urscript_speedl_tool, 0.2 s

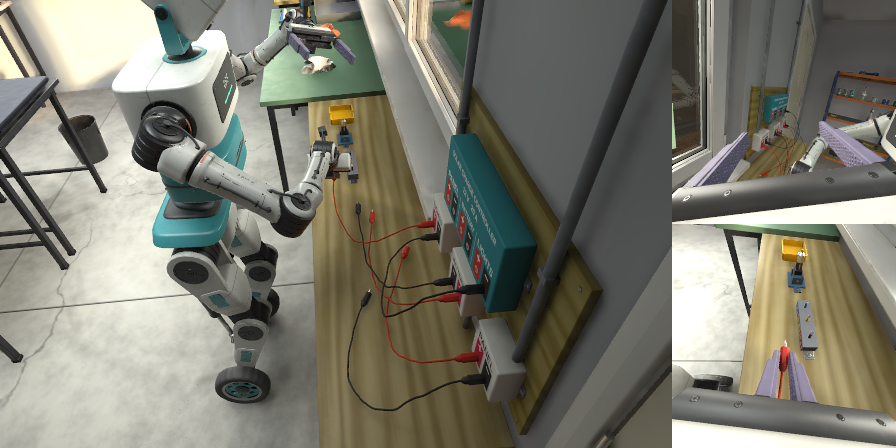R -72 887 1196, 5 77 63, 100 -1 -7, 16. L -55 492 1199, 39 7 -92, -87 -32 -39, 128. Base. Camera 948, -5 68 73, 100 7 0

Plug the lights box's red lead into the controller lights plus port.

speedl(in_tool([-0.094, 0.059, -0.214, -0.66, 0.04, 0.80]), a=5) # right
rq_move(255) # right
speedl(in_tool([0.000, 0.000, 0.000, 0.00, 0.00, 0.00]), a=5) # left
rq_move(0) # left
set_base([0.000, 0.000, 0.00])
